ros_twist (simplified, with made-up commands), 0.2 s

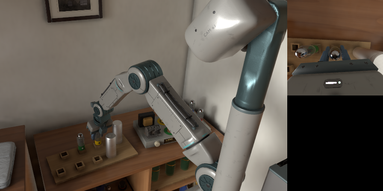R 702 147 73, 36 5 -93, 14 -99 0, 35. Base. Camera -322 501 921, 74 -44 -50, -50 -87 3

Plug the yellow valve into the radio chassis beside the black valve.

twist: {linear: {x: -0.003, y: 0.002, z: 0.071}, angular: {x: 0.00, y: 0.00, z: 0.00}}
gripper: {position: 0.025}
cmd_vel: {linear: {x: 0.000, y: 0.000}, angular: {z: 0.00}}
